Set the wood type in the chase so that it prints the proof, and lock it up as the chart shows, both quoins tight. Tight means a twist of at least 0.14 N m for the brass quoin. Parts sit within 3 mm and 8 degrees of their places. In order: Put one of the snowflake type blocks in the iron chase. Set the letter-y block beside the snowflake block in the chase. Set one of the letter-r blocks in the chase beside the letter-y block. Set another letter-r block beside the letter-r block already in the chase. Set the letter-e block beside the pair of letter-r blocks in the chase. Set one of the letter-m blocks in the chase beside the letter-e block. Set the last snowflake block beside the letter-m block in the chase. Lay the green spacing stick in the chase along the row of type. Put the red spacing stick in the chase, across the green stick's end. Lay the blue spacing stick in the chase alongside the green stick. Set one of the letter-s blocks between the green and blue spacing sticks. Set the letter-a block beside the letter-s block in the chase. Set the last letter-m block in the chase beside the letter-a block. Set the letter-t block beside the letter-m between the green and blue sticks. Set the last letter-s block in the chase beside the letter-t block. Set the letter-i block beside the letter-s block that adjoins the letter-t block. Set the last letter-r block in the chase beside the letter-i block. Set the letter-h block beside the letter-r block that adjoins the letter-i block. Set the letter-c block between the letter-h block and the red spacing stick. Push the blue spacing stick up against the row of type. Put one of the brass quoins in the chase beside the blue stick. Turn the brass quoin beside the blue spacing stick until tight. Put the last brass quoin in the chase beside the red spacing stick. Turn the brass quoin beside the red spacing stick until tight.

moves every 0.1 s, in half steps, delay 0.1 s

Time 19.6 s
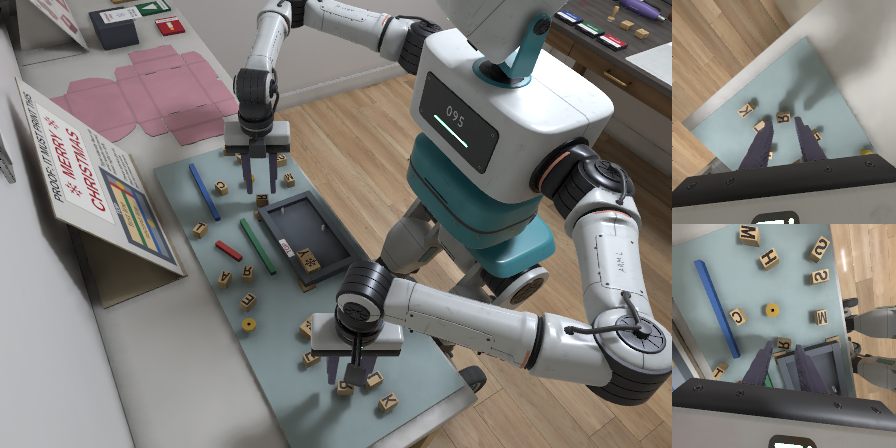C549 R469693442500600500600500510040e481619517 L515692334500600500400500497040e587618310

R500526500
R500524500
R500520500
R500516500
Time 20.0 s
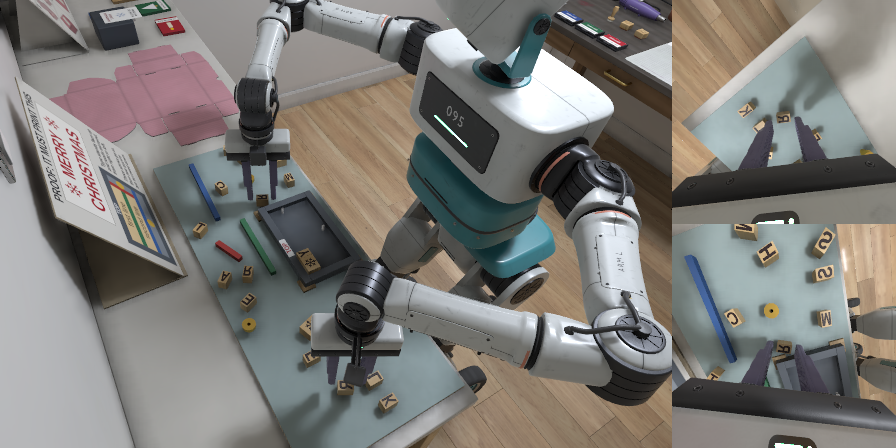C549 R469698442500600500600500510040e481621516 L515693334500600500400500497040e587618310

hold
hold
R500500500500500500483
hold
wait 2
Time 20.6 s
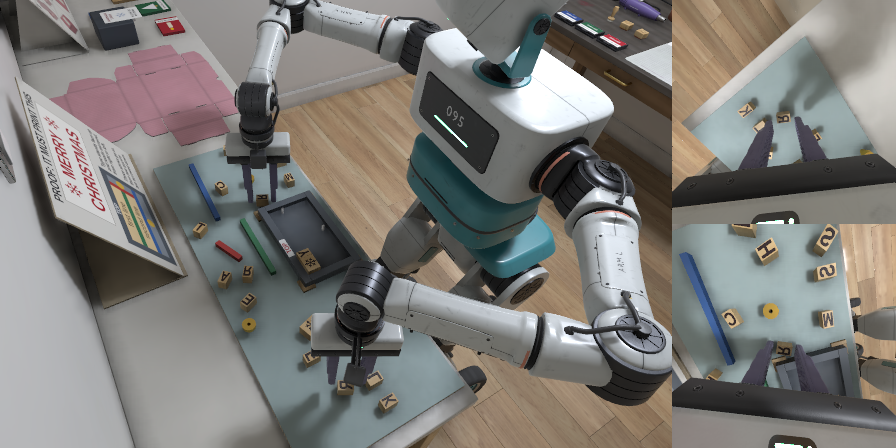C549 R469700442500600500600500510040e480622516 L515693334500600500400500497040e587618310

hold
hold
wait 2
R500486500
R500472500
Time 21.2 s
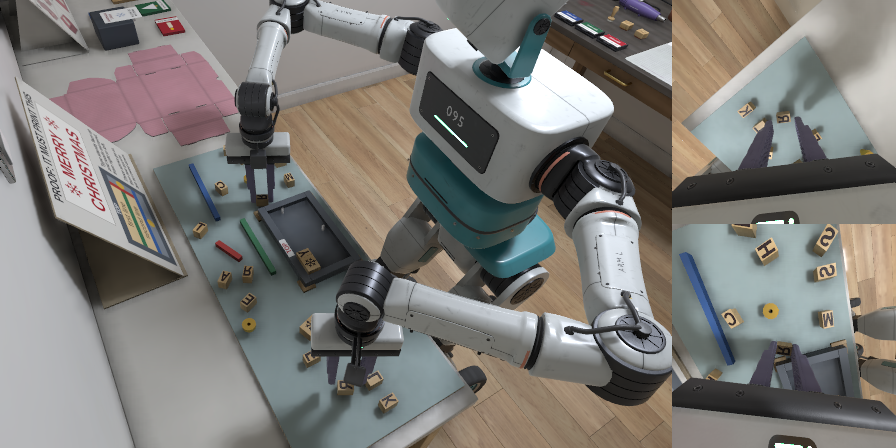C549 R469700442500600500600500510027e480622516 L515692334500600500400500497040e587618310

R500458497500504500500
R503454495502510499500
R510466484502532499500
R517484473500556500500
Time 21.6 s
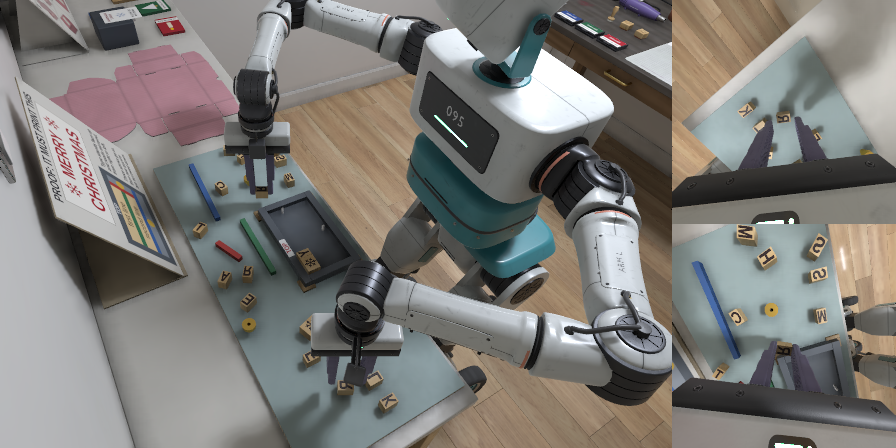C549 R469693442500600500600500507027e481619516 L515692334500600500400500497040e587618310

R523494461501578502500e491484463
R528498455500594500500e491484456
R531500452500602500500e492486458
R531500452500604500500
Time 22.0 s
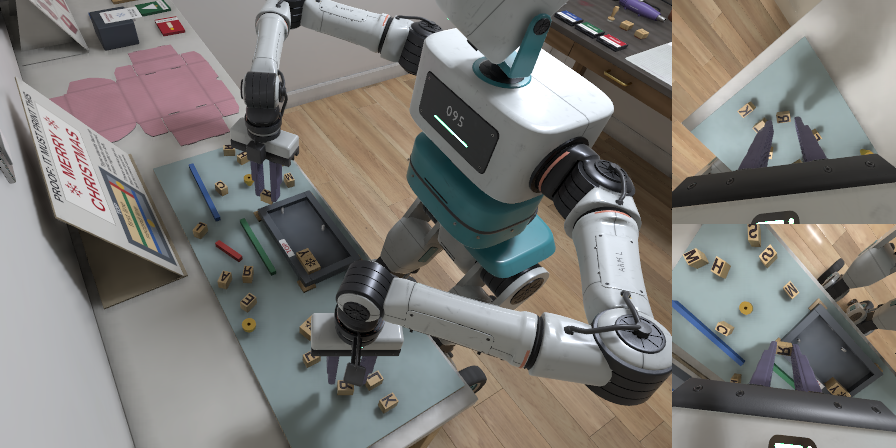C549 R473689435500600500592500460027e479616508 L515692334500600500400500497040e587618310

R531500452498604501500
R533500451498604501500
R533500451499604498500
R530500451499606498500
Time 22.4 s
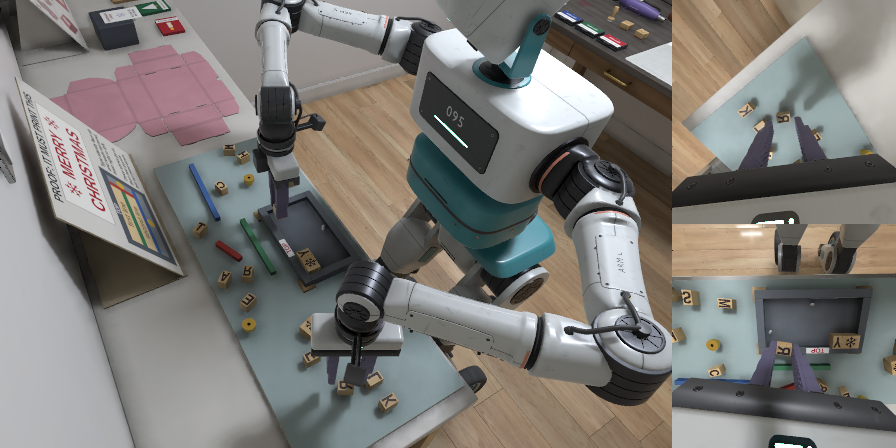C549 R481689423500600500527500404027e478614498 L515692334500600500400500497040e587618310

R530502451500606500500e502486448
R531500452500602500500e504482448
R529500456500596500500e507482451 L500500500
R526500462500586500500e506490457
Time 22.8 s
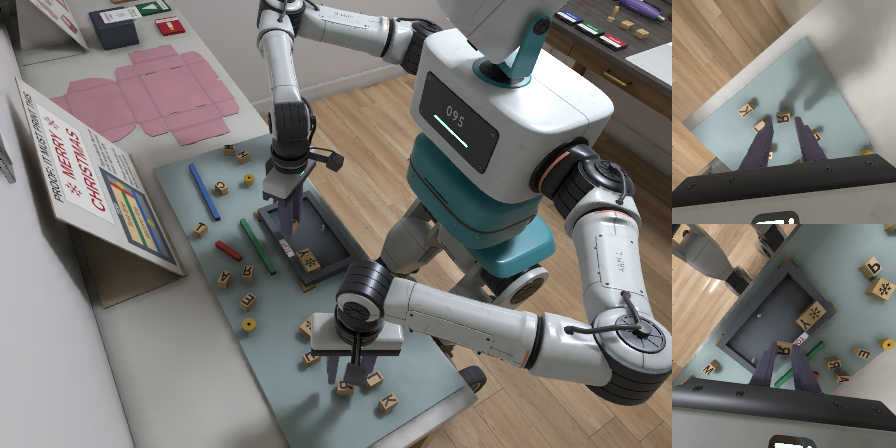C549 R488689413500600500450500413027e478612486 L515692334500600500400500497040e587618310

R519502472500562500500e505494471
R512502483497538500500
R504504492497518500500
R500506497500506500500
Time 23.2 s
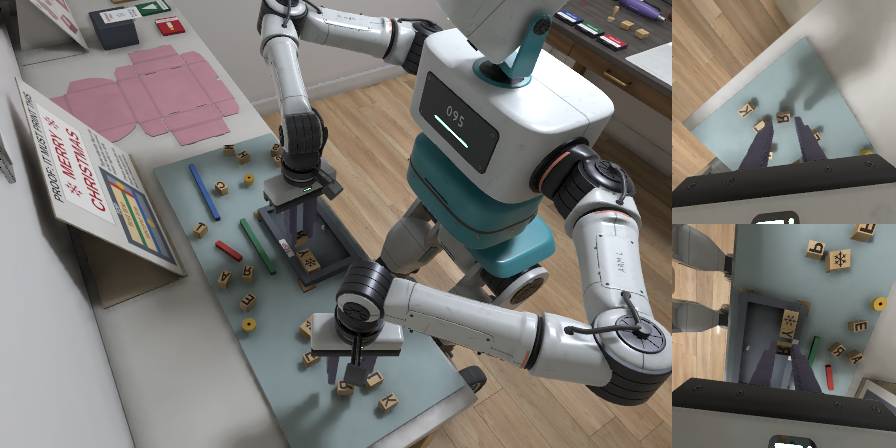C549 R492690406500600500415500447027e479610479 L515692334500600500400500497040e587618310

R500506500
hold
hold
hold
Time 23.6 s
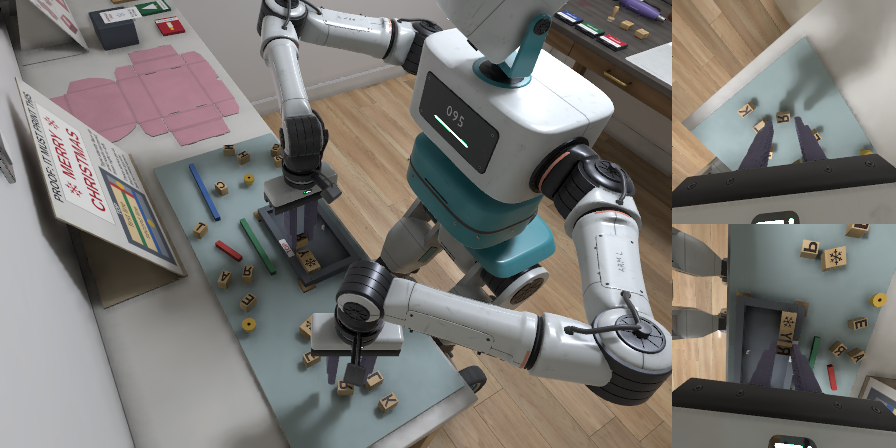C549 R492690406500600500414500449027e479610479 L515692334500600500400500497040e587618310

R500504503
R499512506 L500502500
R498522504 L500510500500498500500
R498528501 L500520500
R500526500 L500526500500498500500
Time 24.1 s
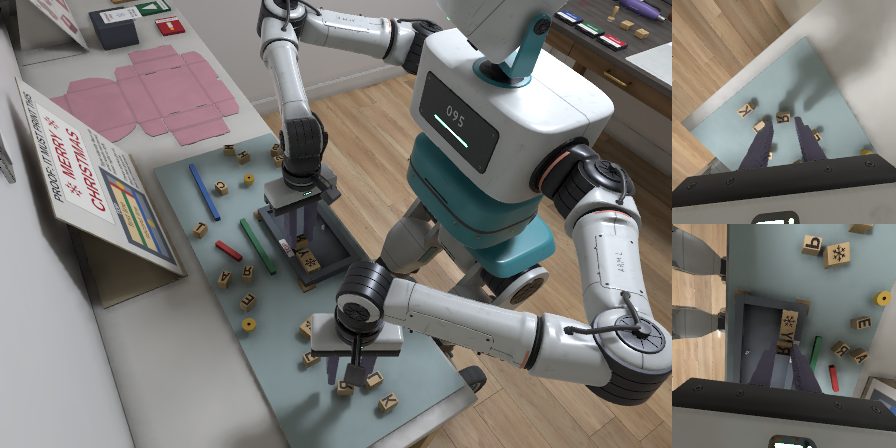C549 R492692406500600500414500449027e479611479 L515693334500600500400500497040e586619310

R500520500 L501526502
R500510497 L501520502
R498504494 L500512500e494498502
R499500496 L499506498
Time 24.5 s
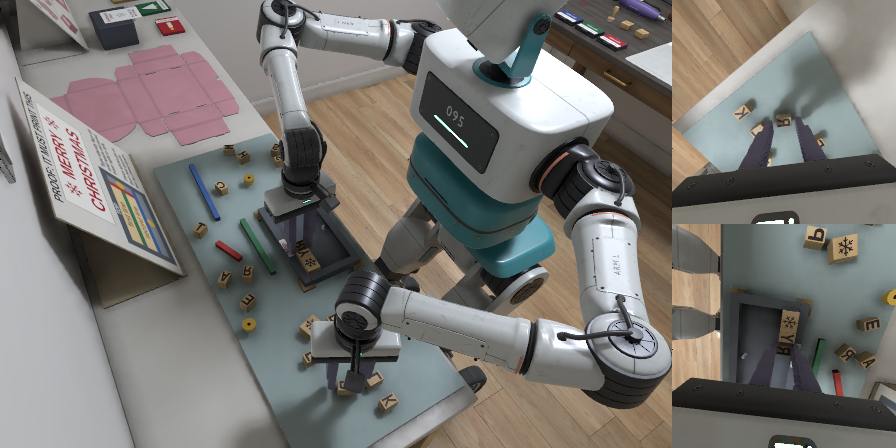C549 R492697407500600500414500449027e478614479 L515698334500600500400500495040e586621310

hold
L500500500
R499500498500500500515 L500500500500500500483
R500500500500500500507
R500500500
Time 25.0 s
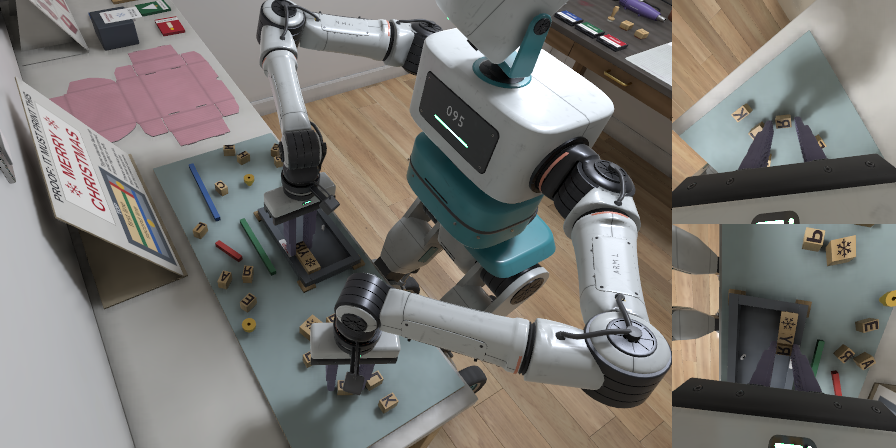C549 R492698406500600500414500449027e478614478 L515699334500600500400500495040e586620310

hold
hold
hold
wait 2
R500490500 L500488500
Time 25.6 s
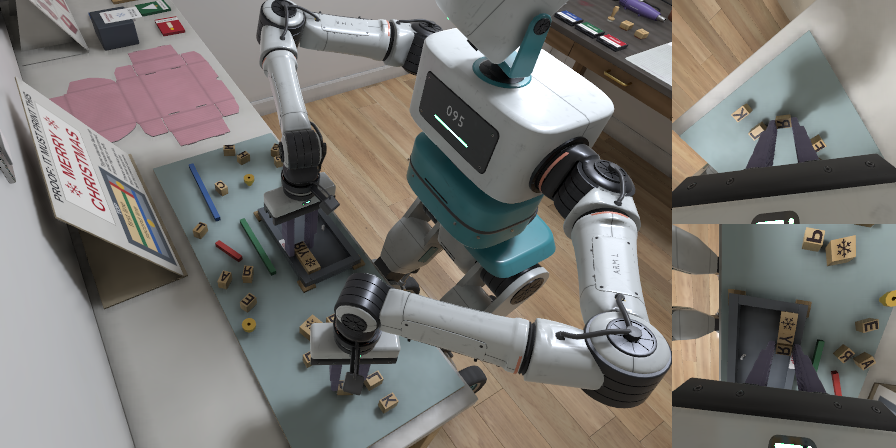C549 R492698406500600500414500449034e478614478 L515699334500600500400500495027e586620310

R498480501500500500506 L500472500
R493476513500502500500 L499458506
R482478529500506500500 L497454515500498500500
R464488557500510500500 L487466538499494498500
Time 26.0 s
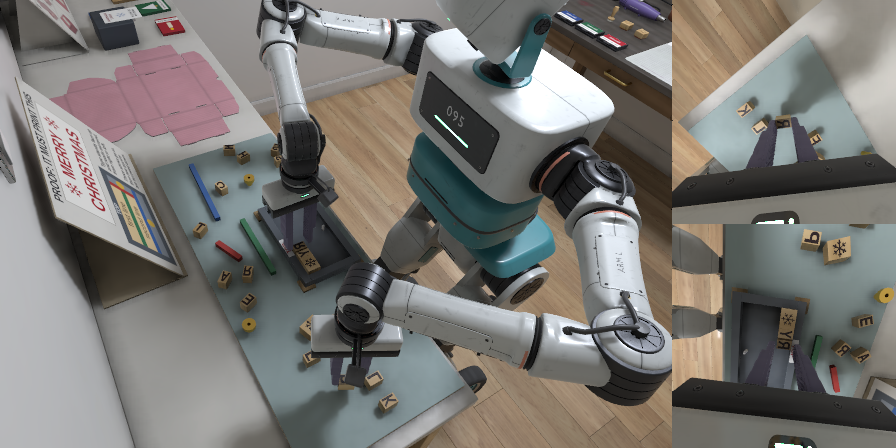C549 R491693408500600500413500450040e478612480 L515693334500600500400500495027e586618311

R448496585502512499500 L478484566499488498500
R439500603502516499500 L467494593500484500500
R434500609500516500500 L462498612501480502500e426484539
R431502612500516500500 L462500620501478502500
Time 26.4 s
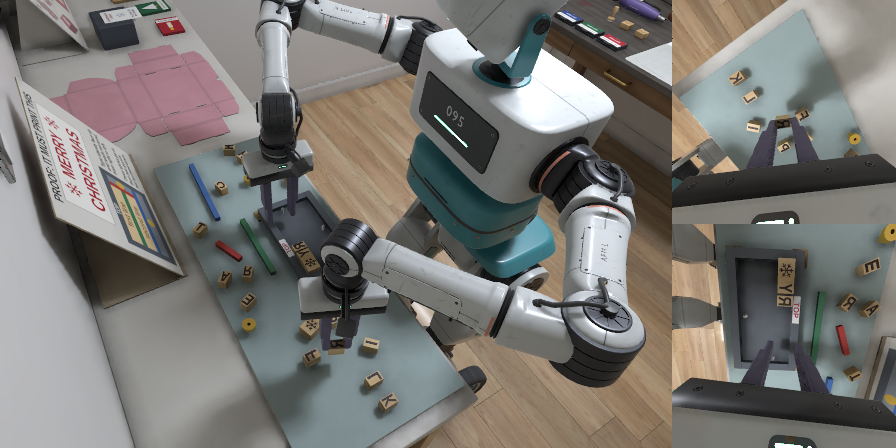C549 R479692427500600500409500460040e478612498 L509689351500600500401500485027e577616314

R430502615502518499500e526508600 L461500621500478500500
R431500612503518500500e530506589 L461502621502478499500
R431500612501518502500e535512585 L460500619503478500500
R432500613501518502500e537518578 L460500619502478503500
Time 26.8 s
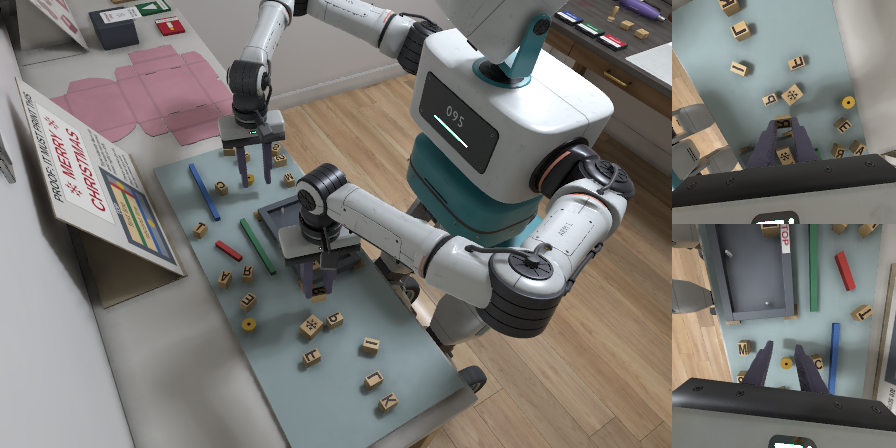C549 R463692452500600499404500472040e483614521 L501689377501600499405501468027e559613327

R432500611501518502500e536514564 L460500619501478502500
R436500605503516500500 L463500611501480502500
R442500595502514499500 L468500597501482502500
R458500567500510500500 L477500570501488502500
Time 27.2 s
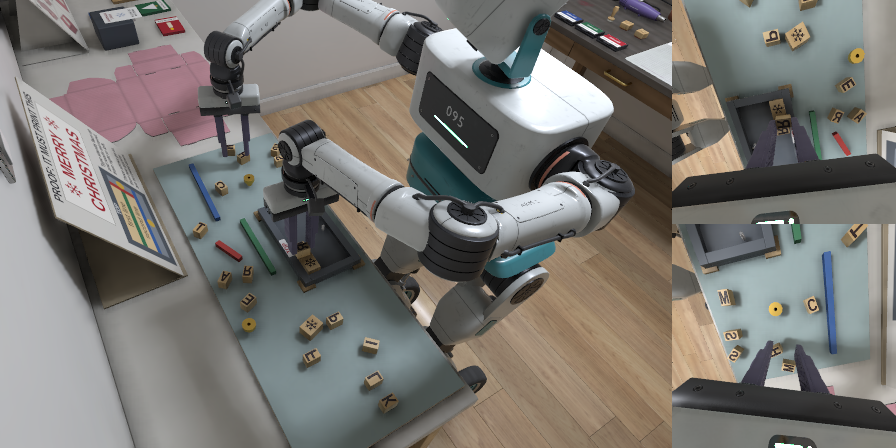C549 R449693476500600499401500484040e491618536 L492689403501600500411501454027e544613346

R474500541501506502500 L485502542501494502500
R488498517 L494506518501496502500
L498508504
hold
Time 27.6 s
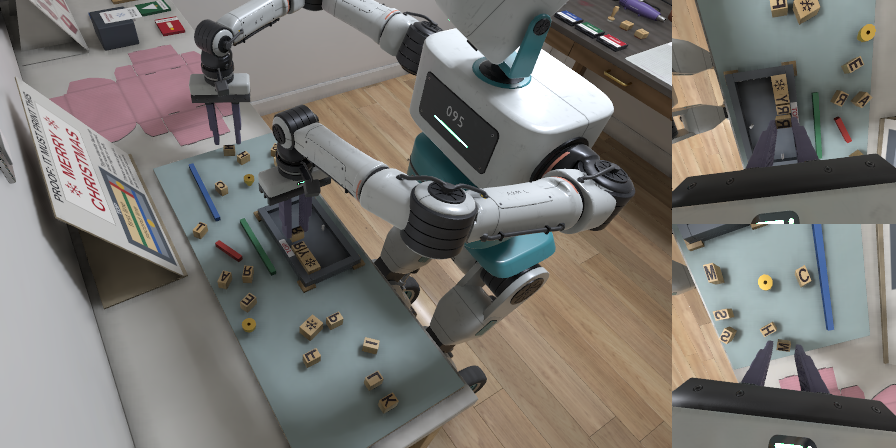C549 R444692483500600499401500488040e494619540 L489690411500600500414500449027e539614355

R500500500
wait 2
L498504501
L497510505
L498520504
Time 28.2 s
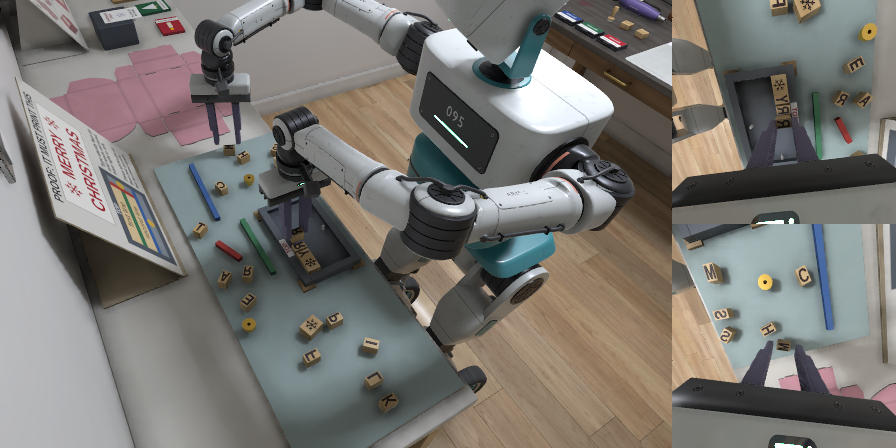C549 R444692483500600500401500488040e494619540 L489691411500600500414500449027e539614355

L498526501
L500526500
L502522499
L502512493
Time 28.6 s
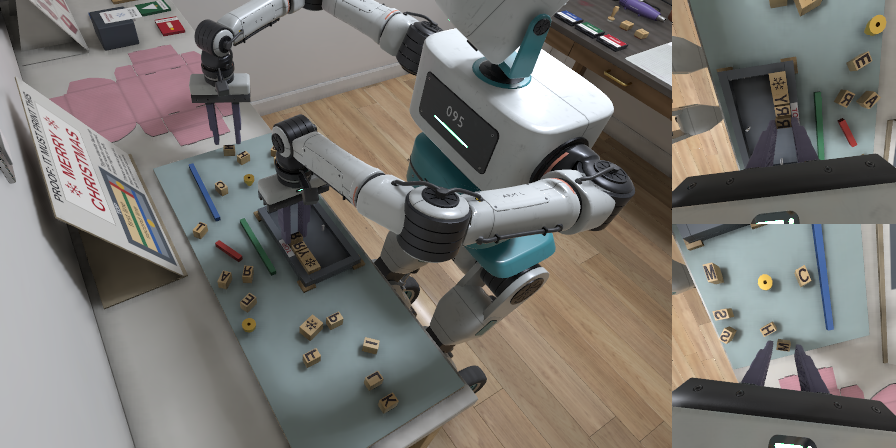C549 R444692483500600500401500488040e494619540 L489695412500600500414500449027e538617356

L501504489500500500515
L501500492500500500507
hold
hold
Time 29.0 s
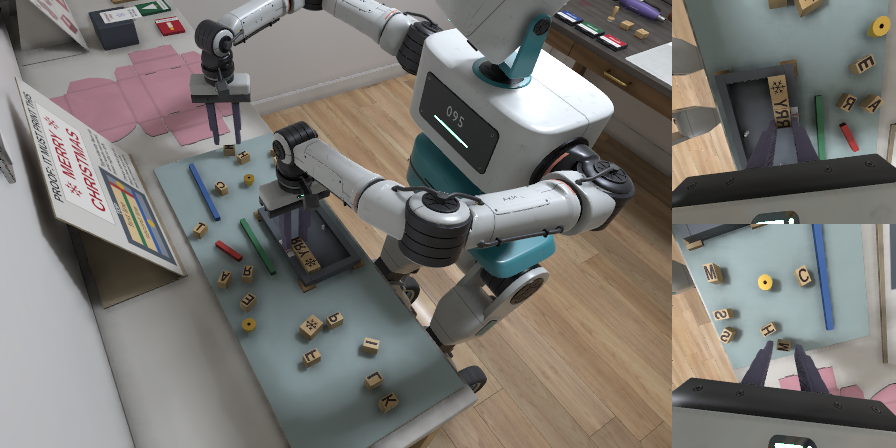C549 R444692483500600500401500488040e494619540 L489697410500600500414500449027e538618354

hold
hold
hold
hold
L500490500
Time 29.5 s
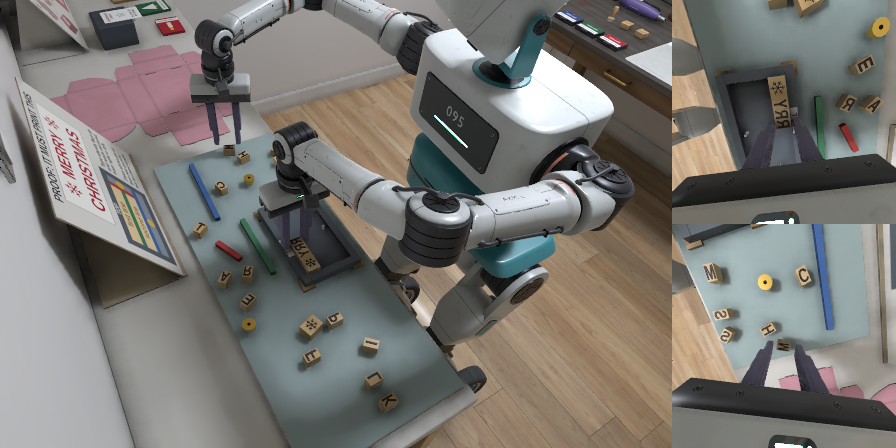C549 R444692483500600500401500488040e494619540 L489697410500600500414500449034e539618354

L500480500500498500506
L499478496500488500500
L496480488500474500500
L489488480500450500500
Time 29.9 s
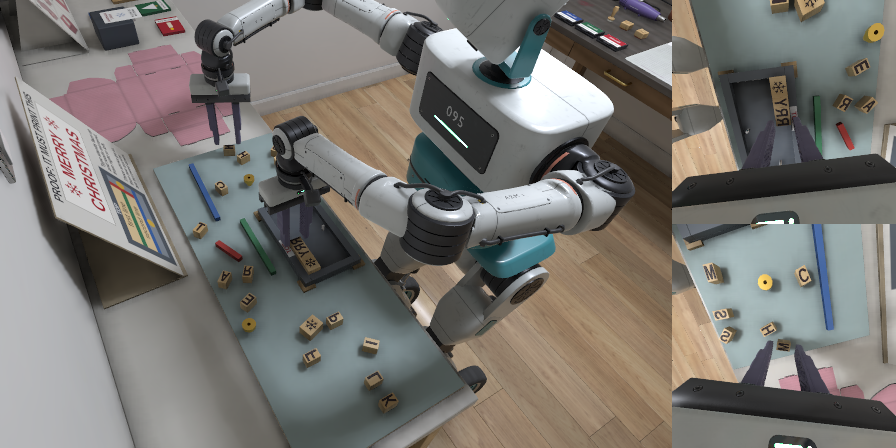C549 R444692483500600500401500488040e494619540 L489694410500600500416500446034e539616354

L484496474499426498500
L482500468499410498500
L483500465500404500500
L481500464500400500500e507486492
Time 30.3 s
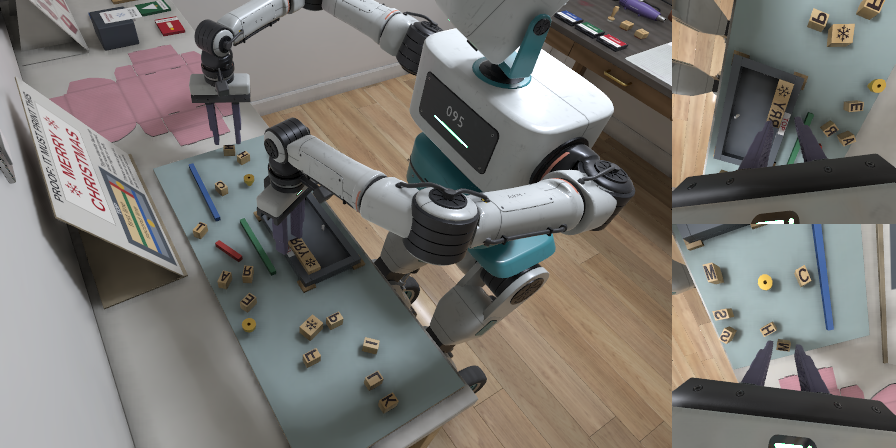C549 R444692483500600500401500488040e494619540 L487692405501600500446500416040e540614353

L480500462500400500500
L480500465498400501500
L481500464498400501500
L481500464500400500500
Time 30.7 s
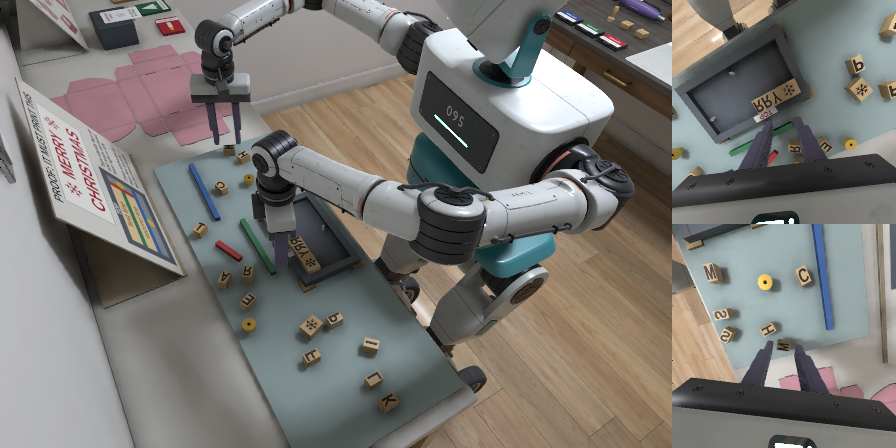C549 R444692483500600500401500488040e494619540 L482692396500600500529500404040e541612351

L481500464500400500500
L480500465500400500500
L481500464500400500500
L481500464500400500500
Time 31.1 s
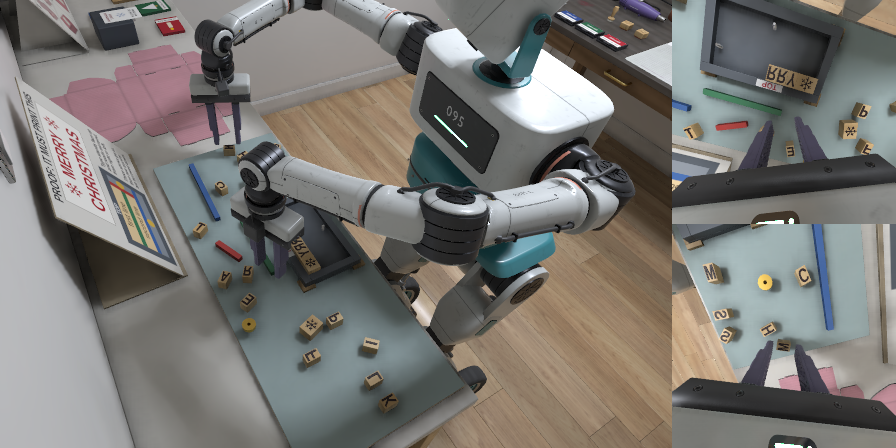C549 R444692483500600500401500488040e494619540 L478692388500600500587500451040e541611350

L481500464498398501500
L480500465498398501500
L480500465500402500500
L481500467500408500500
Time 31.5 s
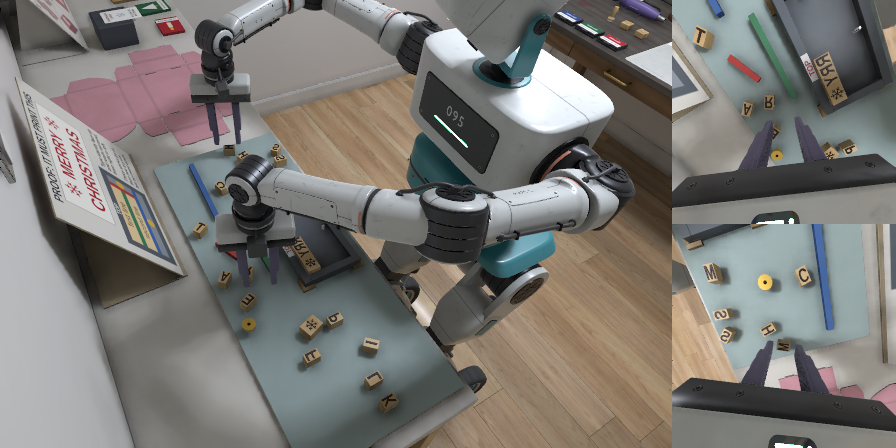C549 R444692483500600500401500488040e494619540 L474692380500600500596500526040e542611350

L486500470500416500500
L490500478500438500500
L492500486500462500500
L496502495500484500500
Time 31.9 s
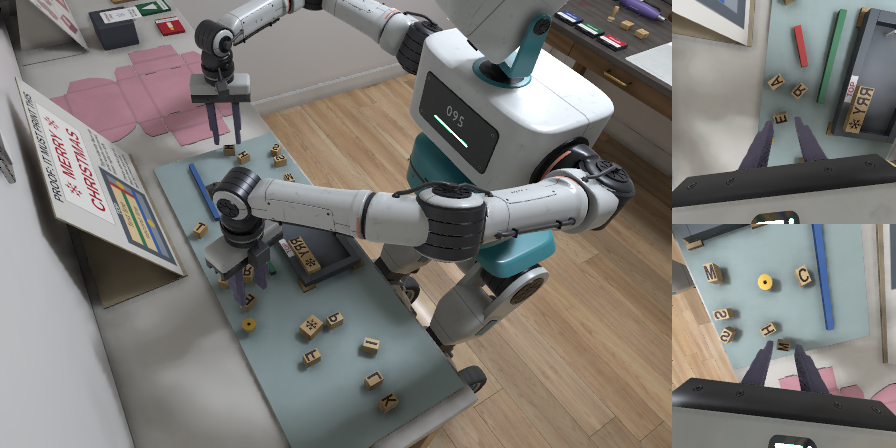C549 R444692483500600500401500488040e494619540 L470692373500600500564500577040e541611351

L499500498
hold
hold
L500510500499498498500
L502522499
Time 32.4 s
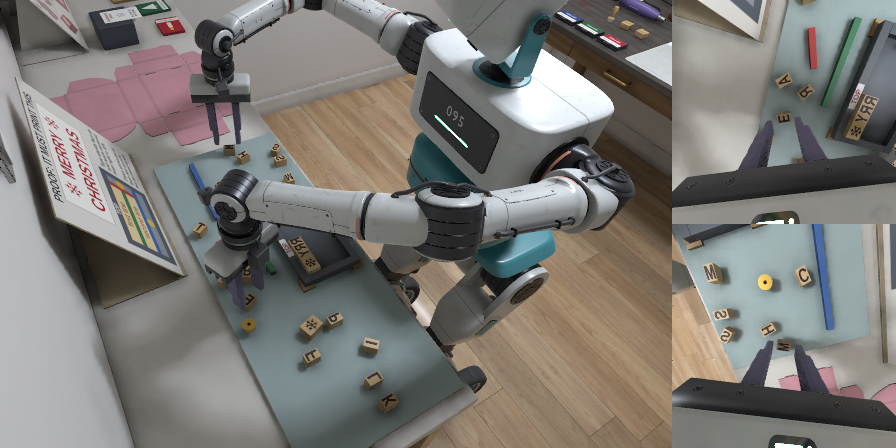C549 R444692483500600500401500488040e494619540 L470692373500600500558500582040e541611351

L503526500
L500524500
L500520500
L500516500
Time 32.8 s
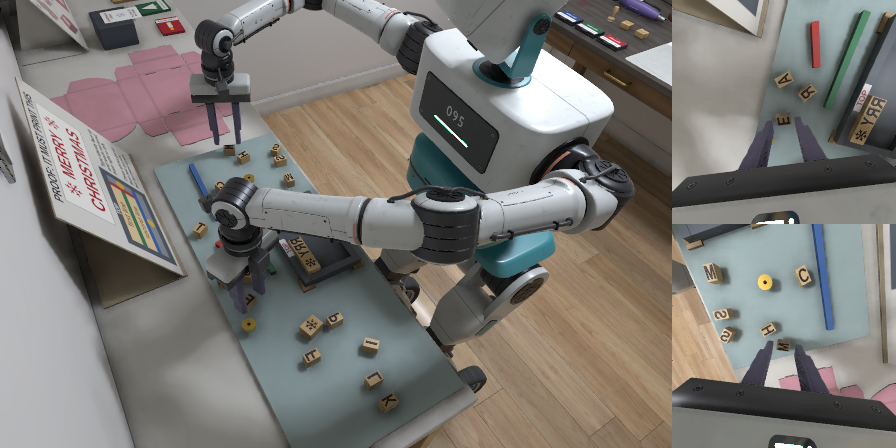C549 R444692483500600500401500488040e494619540 L470697373500600500557500582040e540614352

hold
hold
L500500500500500500483
hold
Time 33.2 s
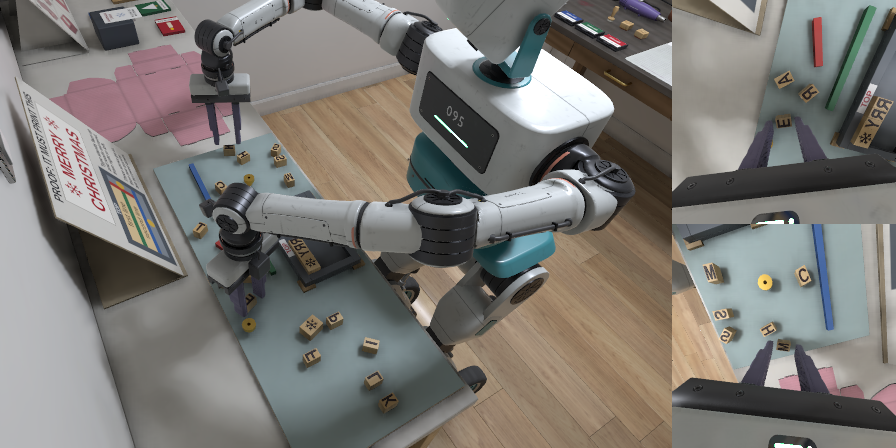C549 R444692483500600500401500488040e494619540 L470699373500600500557500582040e540615352

hold
hold
hold
hold
L500486500
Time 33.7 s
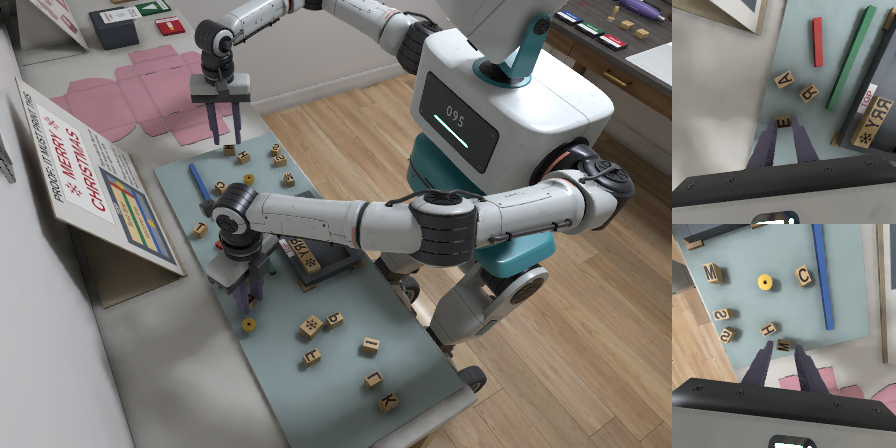C549 R444692483500600500401500488040e494619540 L470699373500600500557500582027e540615352

L500472500
L501458502500504500500
L502454506500512500500
L506466513500532500500
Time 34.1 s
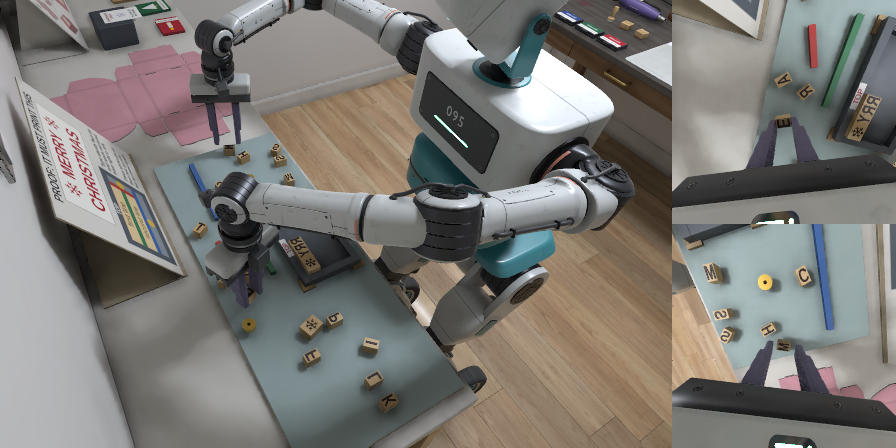C549 R444692483500600500401500488040e494619540 L470693373500600500559500581027e541612352

L509484524500556500500
L513494533500580500500
L517498540500596500500e501492502
L518500542500602500500
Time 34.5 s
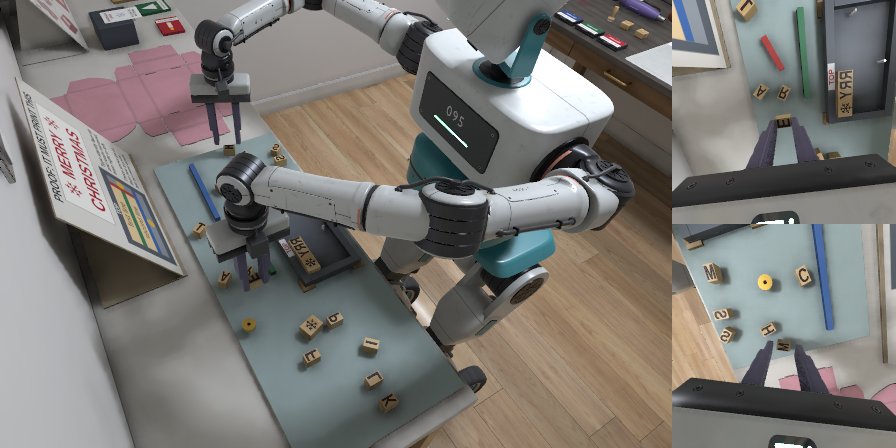C549 R444692483500600500401500488040e494619540 L472689379500600500590500543027e541610351

L517500543502606499500
L517500543502606499500
L519502543500606500500
L519502543500606500500
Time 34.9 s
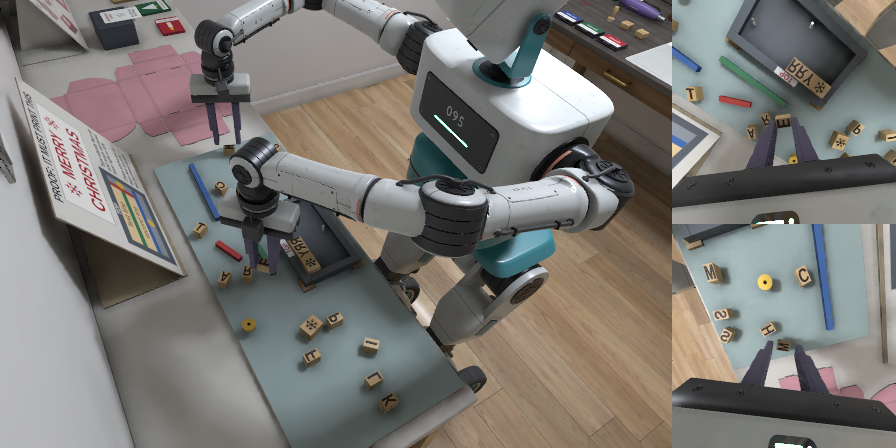C549 R444692483500600500401500488040e494619540 L476689387500600500597500474027e541610352

L517500543500606500500
L517500543501606502500
L518500542500606500500
L518500542502606499500
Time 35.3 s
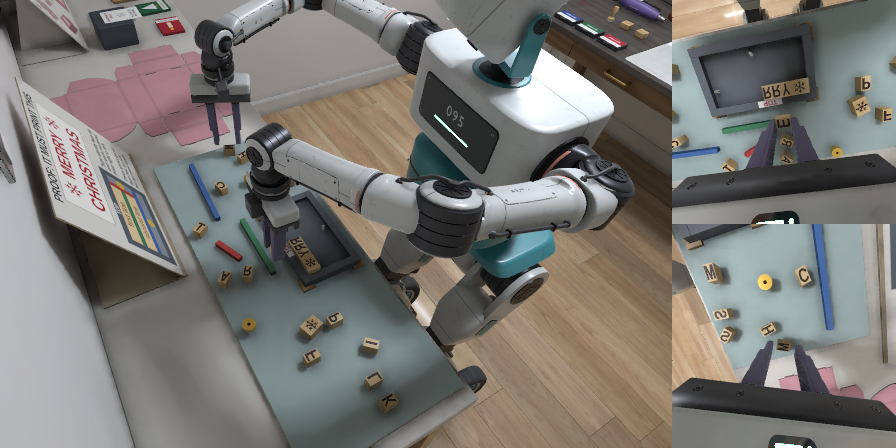C549 R444692483500600500401500488040e494619540 L480689398499600500538500408027e540611353

L519500543502606499500
L518500545500606500500
L517500543500604500500
L517500540500598500500
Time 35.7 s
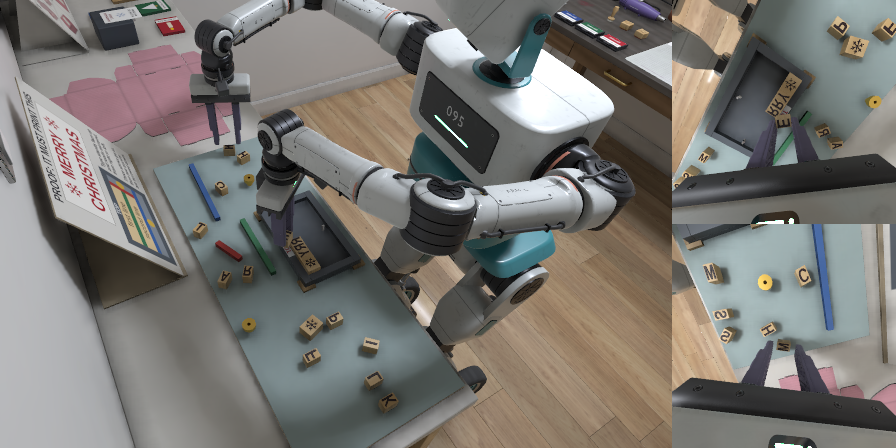C549 R444692483500600500401500488040e494619540 L484689408500600500459500409027e539613356

L515500534500586500500
L512502524502562499500
L507504515502538499500
L502504506500518500500
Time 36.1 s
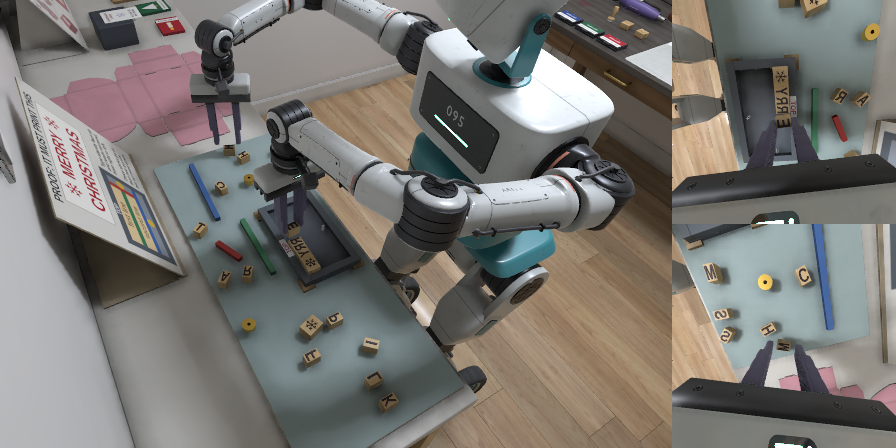C549 R444692483500600500401500488040e494619540 L487689414500600500417501445027e537615358

L500506503
hold
L500502500
hold
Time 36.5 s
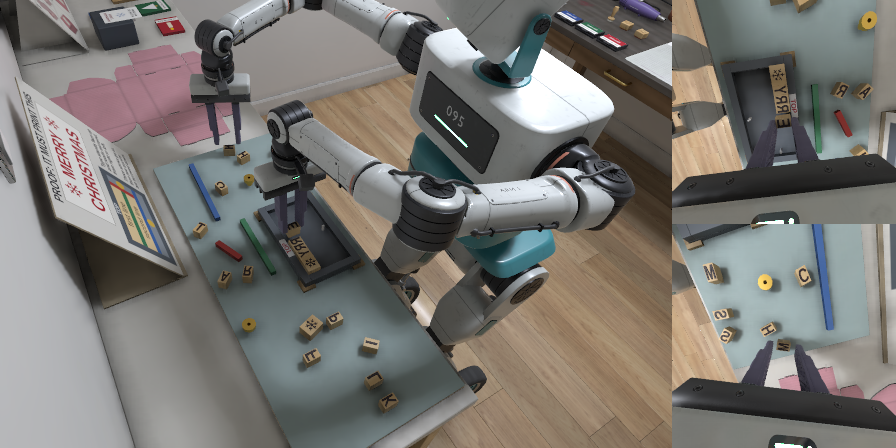C549 R444692483500600500401500488040e494619540 L487690415500600500414500449027e537615359

hold
L500504500
R500502500 L500512500500502500500
R500512500500502500500 L500522500
R500522500 L500526500
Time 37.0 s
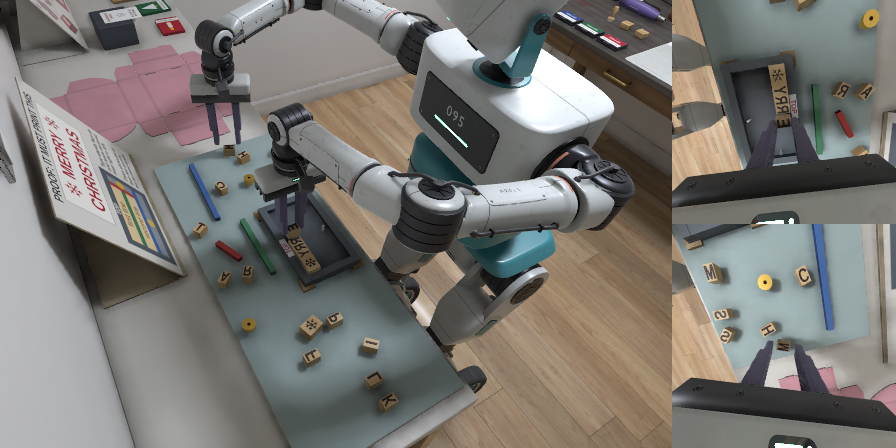C549 R444692483500600500401500488040e494619540 L487692415500600500414500449027e537616359

R500526500 L500526500e500506500
R500524500 L500520500
R500520500 L499510498
R500514500 L499504496
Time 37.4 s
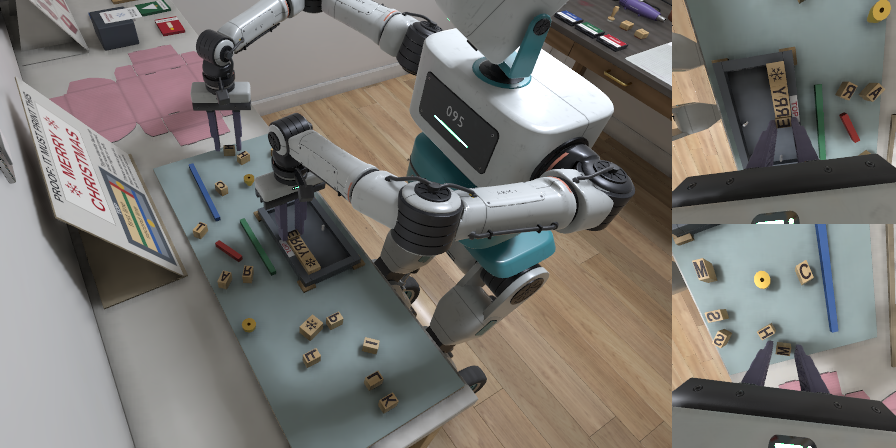C549 R444698483500600500401500489040e493620539 L487697415500600500414500449027e537618359

L499502496
L500500497
R500500500
R500500500500500500483 L500500500500500500515
L500500500500500500507
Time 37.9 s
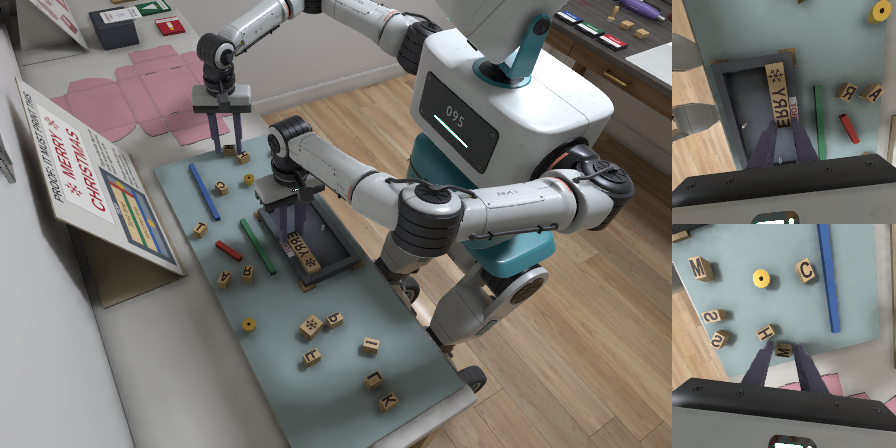C549 R444699483500600500401500489040e493621539 L487697414500600500414500449027e537618359

hold
hold
hold
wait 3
R500486500 L500490500
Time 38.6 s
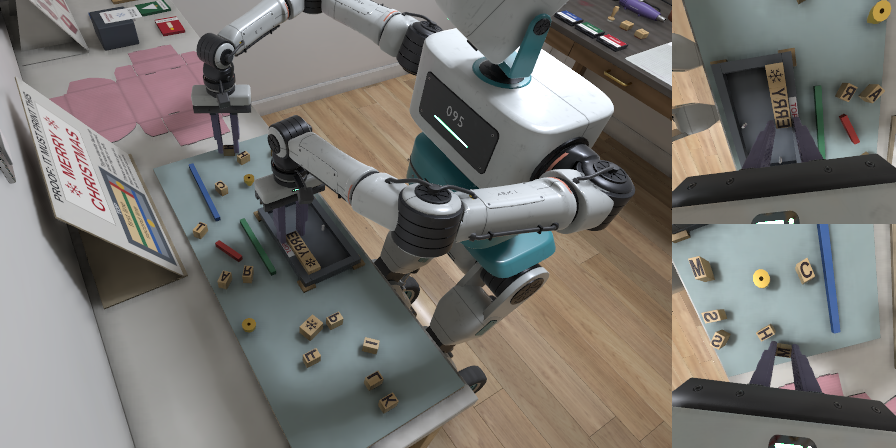C549 R444699483500600500401500489027e493621539 L487697414500600500414500449034e537618359

R500472500 L500480497500500500506
R502460496500496500500 L504476486500508500500
R507454492500488500500 L506478469500520500500
R514466479500466500500 L512488442500538500500
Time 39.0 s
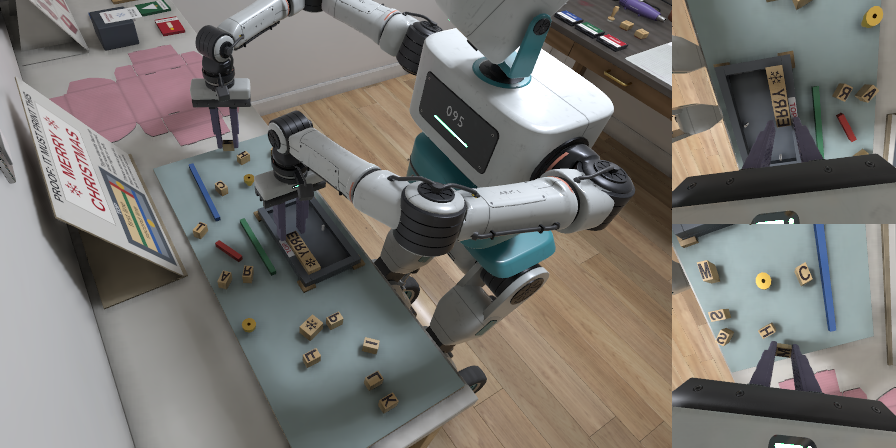C549 R444695483500600500401500489027e494620540 L487695413500600500413500450034e537616357

R523484464502444499500e490484485 L521496417500556500500
R531496449502420499500 L524500399500568500500
R537498437500404500500 L525500390500574500500
R542500433500398500500 L528502388499576498500
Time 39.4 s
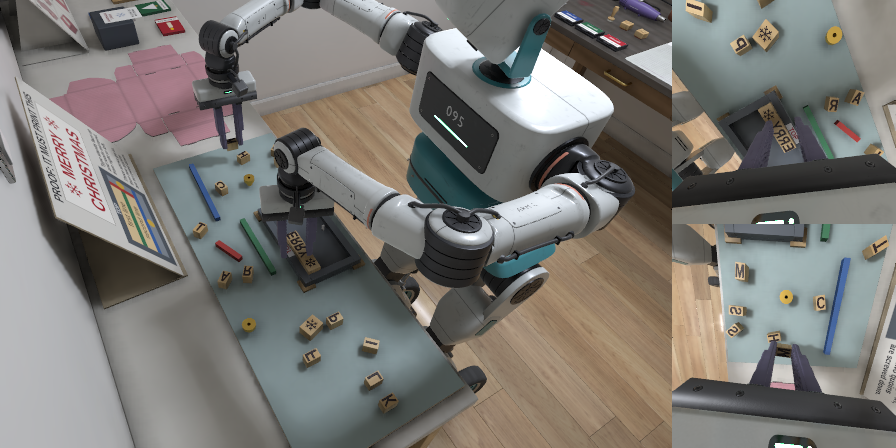C549 R449689476500600500414500449027e492617537 L491692396499600500401499489040e545616343

R543500432499396498500 L528500388499576498500
R542500433499394498500e481488467 L525500393499572498500
R542500433499394498500 L522500406499564498500
R542500433497394500500 L516500433499546498500
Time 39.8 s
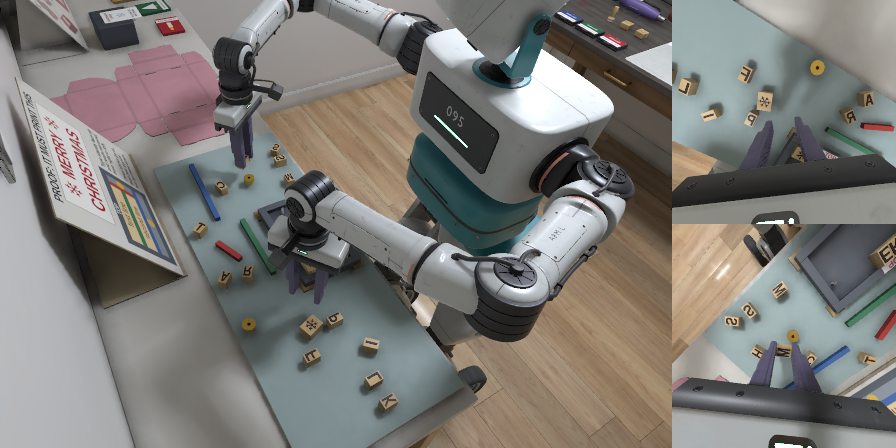C549 R458689461500600501476501403027e487616529 L497692371500600501410499544040e558618327

R542500433497394500500 L509500460499528498500
R542500433500396500500 L505500481499514498500
R542500433500396500500e480490447
R542500433499394498500
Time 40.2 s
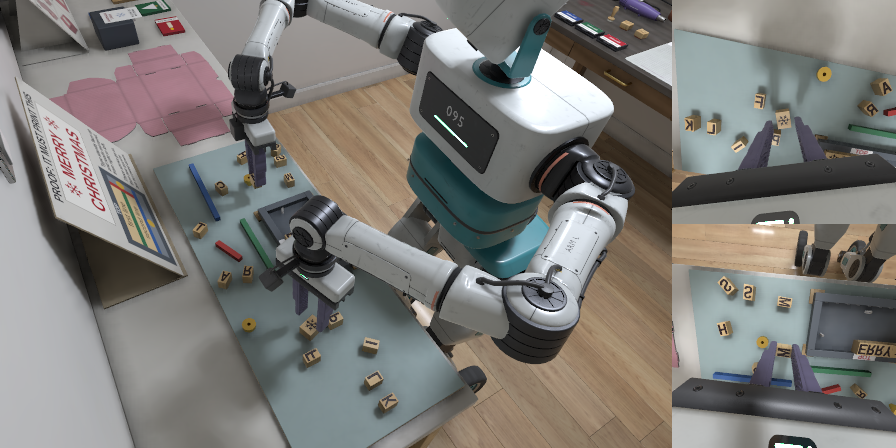C549 R467689446500600501554500416027e482615519 L500692361500600500424500565040e564619322

R542500433499394498500 L498500501
R542500433499394498500
R542500433497396500500
R538500439498404501500e492496442
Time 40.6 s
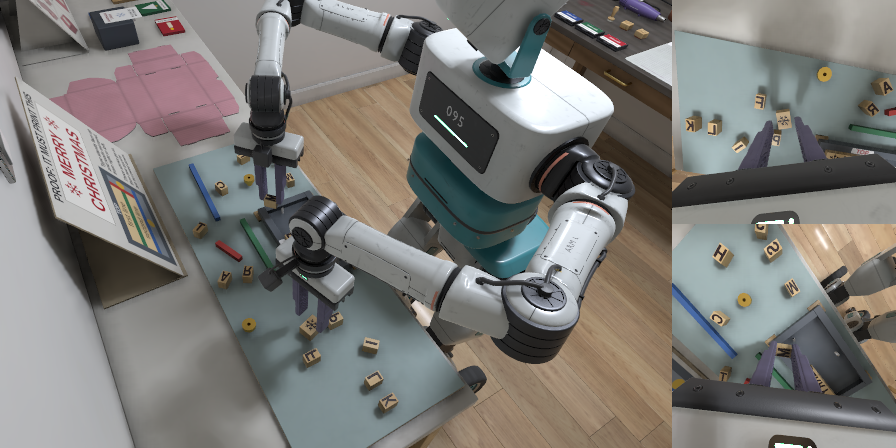C549 R475689433500600501596500472027e479614506 L500692361501600500424500565040e563619322

R534500447500414500500
R526500462499436498500
R515504478499462498500 L500500500
R505506491498484501500
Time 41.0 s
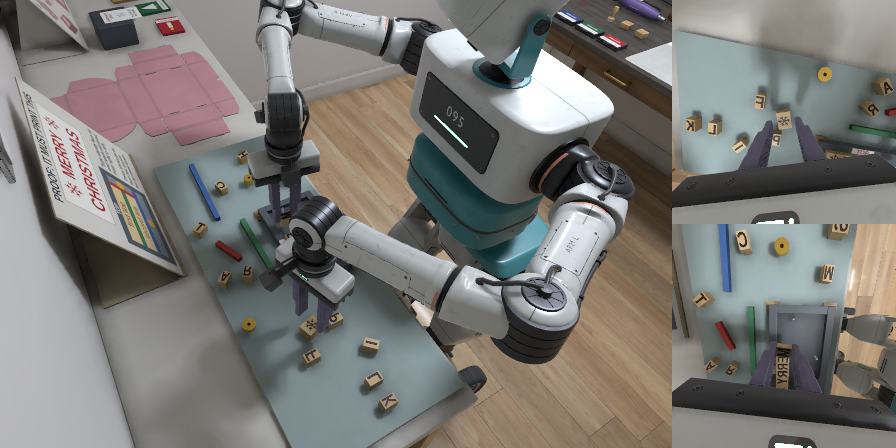C549 R484689421500600501592500540027e477614494 L500692361501600500424500565040e563619322

R502506496
R499504498500500500500
R500502500
hold
